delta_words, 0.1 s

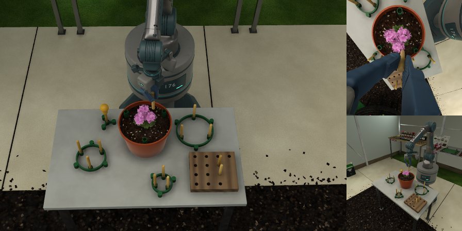R -53 1328 1037, 1 100 0, 65 -1 76, 10. Base. Camera 1657, 1 82 58, 100 -2 0

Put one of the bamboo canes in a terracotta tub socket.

R left 57 up 4 away 19 ccw 2 tipleft 1 close 10 B500500500
